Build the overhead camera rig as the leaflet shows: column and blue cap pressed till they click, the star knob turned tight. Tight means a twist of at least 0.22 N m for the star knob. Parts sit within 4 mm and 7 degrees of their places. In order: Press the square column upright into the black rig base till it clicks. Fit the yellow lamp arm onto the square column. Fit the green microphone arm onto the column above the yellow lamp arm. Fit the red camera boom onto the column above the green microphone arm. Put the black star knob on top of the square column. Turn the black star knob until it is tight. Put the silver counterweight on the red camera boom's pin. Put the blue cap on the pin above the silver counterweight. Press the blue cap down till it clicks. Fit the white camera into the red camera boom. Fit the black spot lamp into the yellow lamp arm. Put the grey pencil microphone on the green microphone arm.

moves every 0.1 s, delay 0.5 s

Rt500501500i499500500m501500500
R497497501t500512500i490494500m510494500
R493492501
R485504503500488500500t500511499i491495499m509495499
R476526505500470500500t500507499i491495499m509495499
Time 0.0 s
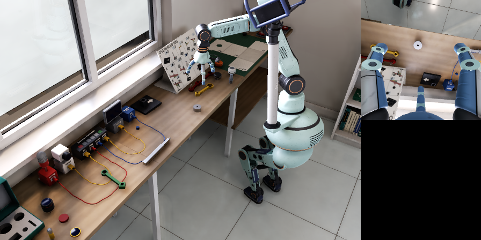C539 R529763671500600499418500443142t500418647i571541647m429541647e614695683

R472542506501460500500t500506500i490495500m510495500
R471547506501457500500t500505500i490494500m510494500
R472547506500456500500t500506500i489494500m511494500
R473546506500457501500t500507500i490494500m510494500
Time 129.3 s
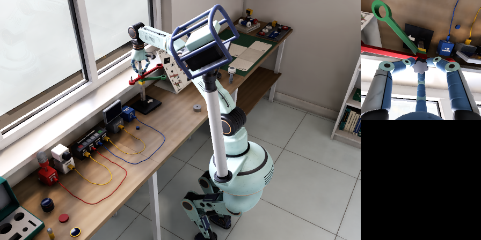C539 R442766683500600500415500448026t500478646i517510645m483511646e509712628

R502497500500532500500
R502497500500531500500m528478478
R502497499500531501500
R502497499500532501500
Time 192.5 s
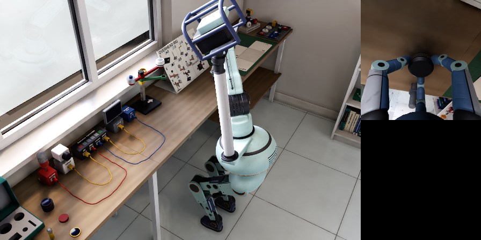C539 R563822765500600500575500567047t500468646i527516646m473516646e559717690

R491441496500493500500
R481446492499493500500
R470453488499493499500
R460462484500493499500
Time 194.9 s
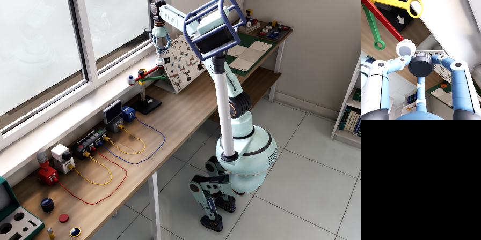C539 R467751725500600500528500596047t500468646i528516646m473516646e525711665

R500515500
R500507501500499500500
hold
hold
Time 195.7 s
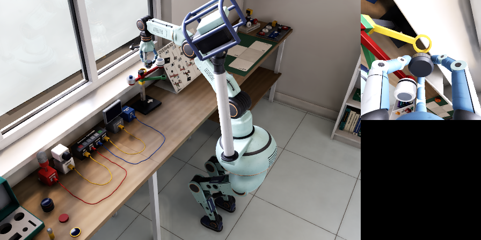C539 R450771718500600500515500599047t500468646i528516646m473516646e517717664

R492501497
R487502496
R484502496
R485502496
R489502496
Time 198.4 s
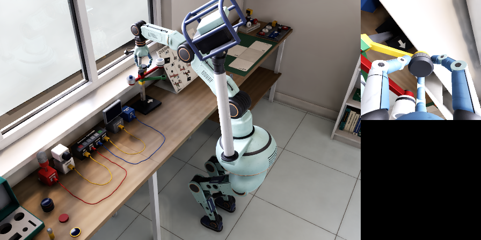C539 R442777716500600500515500599047t500468646i528516646m473516646e511723665

Rt500499500i499500500m501500500
Rt500498500i502501500m498501500
Rt500496500i503502500m497502500
hold
Rm498501500
Ri502501500m498501500
Rt500499500
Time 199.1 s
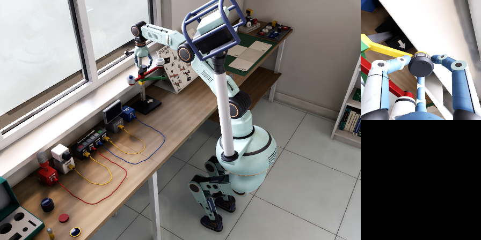C539 R442778716500600500515500599050t500467646i529516646m472516646e511723665

Rm498501500
Rt500499500
R500492500
R501479500
R506466501500502500500
R514455503500504500500
R527455507500506500500
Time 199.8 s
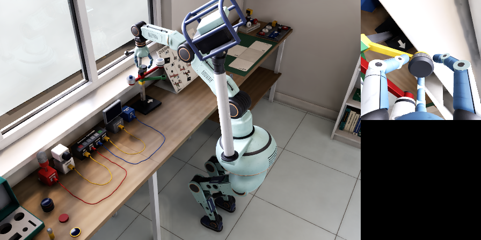C539 R442778716500600500515500599058t500463646i532519646m468519646e511723665

R541464510500507500500
R551476512500507500500
R556486513500507500500
R557492514500507500500
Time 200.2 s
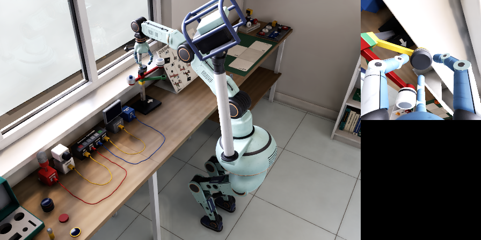C539 R443770716500600500516500599059t500463646i532519646m468519646e511723665

R557494515500507499500
R557494514500506499500
R558495514500507499500
R558495514500507499500
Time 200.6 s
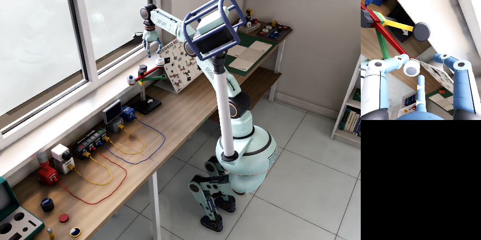C539 R459754720500600500526500597059t500463646i532519646m468519646e522712664

R557495515500507499500
R557495514500507499500
R556495514500507499500
R557494514500507499500
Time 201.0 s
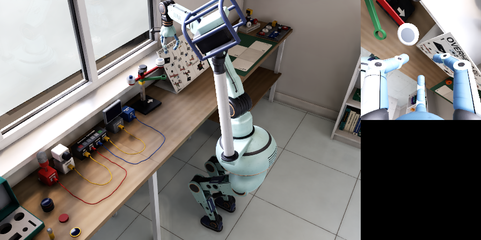C539 R484751726499600500535500594059t500463646i532519646m467519646e537700658

R558495514500507499500
R558495515500507499500
R557495515500507499500
R557495514500507499500
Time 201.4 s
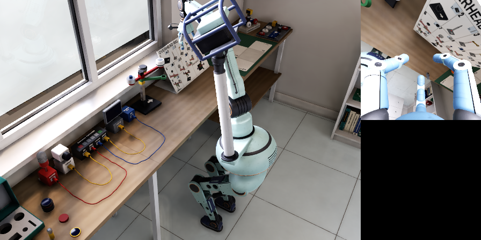C539 R510749732499600500545501589059t500463646i532519646m467519646e547694654

R557496514500507499500
R556497514501507499500
R558500514501507499500
R555510513500507499500
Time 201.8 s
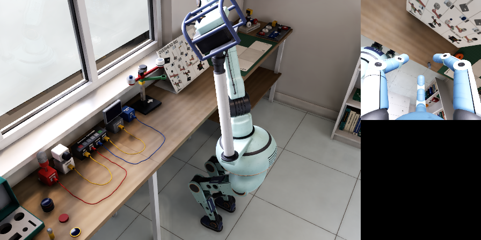C539 R535746739499600500555501584059t500463646i532519646m467519646e553693654

R548524513500506499500
R535538510500506499500
R522550505500507499500
R510557502500507499500
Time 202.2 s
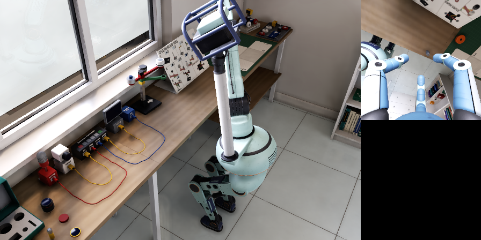C539 R560744745499600500564500577059t500463646i532519646m467519646e559693659

R503559501501507500500
R500559501501507500500
R499558500500507500500
R499554500500506500500
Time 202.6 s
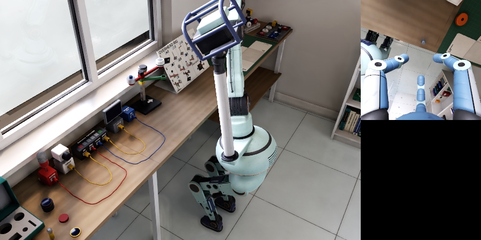C539 R581754750499600500571501571059t500463646i532519646m467519646e566696665

R500544500501504500500
R500531499501502500500
R500519499
R500511500
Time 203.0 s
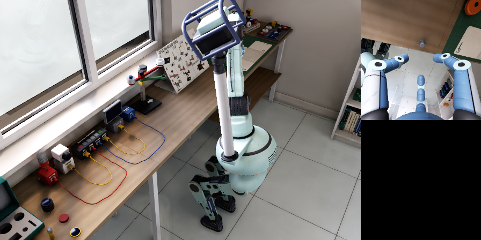C539 R584780751500600500578500562059t500463646i532519646m467519646e566697668

hold
hold
hold
hold
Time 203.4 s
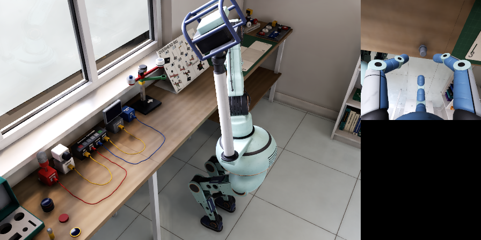C539 R584799751500600500582500557059t500463646i532519646m467519646e566701673

hold
R500506504t500504500i496498500m503498500
R500513507500500499500
R500522505499500499500
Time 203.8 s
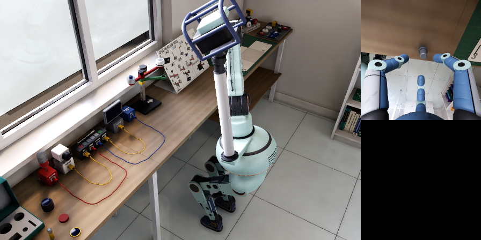C539 R584802751500600500582500557059t500463646i532519646m467519646e566701674

R500527502t500504500i497498500m503498500
R500525501t500500501i499500500m500500501
R500520500t500505499i492495498m507496498
R500513499t500501500i499499500m502499500
R500508500t500508498i491494497m510494497
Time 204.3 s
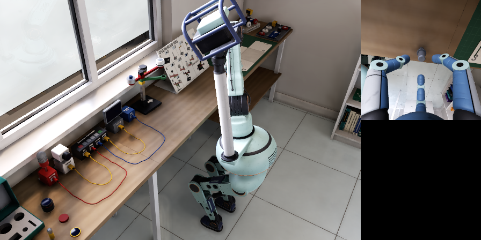C539 R584806752500600500582500557053t500466646i530517646m470518646e566703676

Rt500499501i501501501m499501501
R500501500i502502501m498501501
Ri505503502
Rm498501501
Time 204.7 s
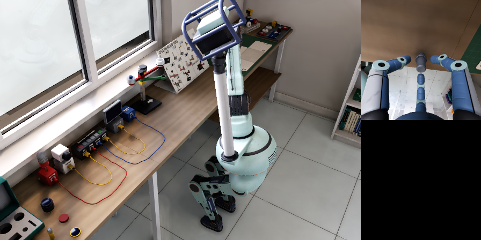C539 R584816752501600499582500557045t500469646i525515646m473516646e567707681

hold
hold
Rt500505500i496498500m504498500
hold
